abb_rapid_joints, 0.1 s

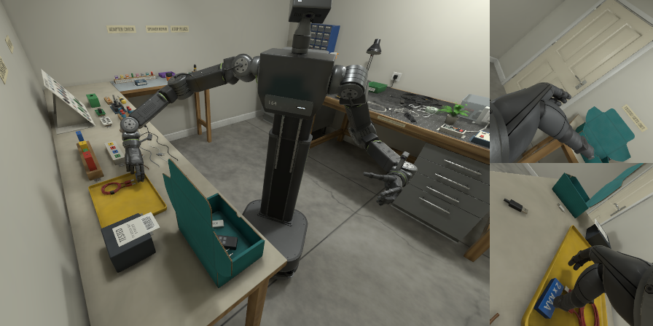R joints 23 71 -41 65 124 -50 -93, 470 -511 40, 17 -7 -98, 60 79 5, 59, tips 13 4 105, 20 76 106, 6 76 105, -8 34 55, -18 32 50. L joints -36 19 38 114 128 -52 5, 345 343 193, 42 -90 11, -91 -42 4, 81, tips 13 10 103, 18 -89 104, 3 -89 105, -11 -90 102, -24 -88 86. Torso joints 764. Base. Camera 1003 146 627, -78 -28 -57, -37 93 4
T_ROB_R: MoveAbsJ [23.0,71.2,-40.7,64.8,124.1,-50.0,-92.6], vmax, fine, tool0;
T_ROB_R: g_MoveTo 59.2;
T_ROB_R: Set_thumb [13.4,4.4,104.9];
T_ROB_R: Set_index [20.4,76.2,105.8];
T_ROB_R: Set_middle [5.7,76.2,105.2];
T_ROB_R: Set_ring [-8.4,33.7,55.2];
T_ROB_R: Set_little [-18.2,32.4,49.8];
T_ROB_L: MoveAbsJ [-36.0,19.2,37.9,113.6,128.3,-51.6,4.6], vmax, fine, tool0;
T_ROB_L: g_MoveTo 80.6;
T_ROB_L: Set_thumb [12.6,10.3,103.3];
T_ROB_L: Set_index [17.8,-89.0,104.3];
T_ROB_L: Set_middle [3.3,-89.5,105.3];
T_ROB_L: Set_ring [-10.6,-90.1,102.1];
T_ROB_L: Set_little [-23.6,-87.9,85.7];
Set_torso [764.0];
Set_base [0.0,0.0,0.0];

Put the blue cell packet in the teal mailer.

T_ROB_R: MoveAbsJ [21.0,72.8,-39.3,63.9,126.8,-51.4,-95.2], vmax, fine, tool0;
T_ROB_R: g_MoveTo 60.6;
T_ROB_R: Set_thumb [12.4,3.0,104.9];
T_ROB_R: Set_index [20.4,76.4,105.8];
T_ROB_R: Set_middle [5.6,76.3,105.2];
T_ROB_R: Set_ring [-8.4,33.8,55.2];
T_ROB_R: Set_little [-17.8,32.5,49.2];
Set_base [0.0,-0.1,0.0];
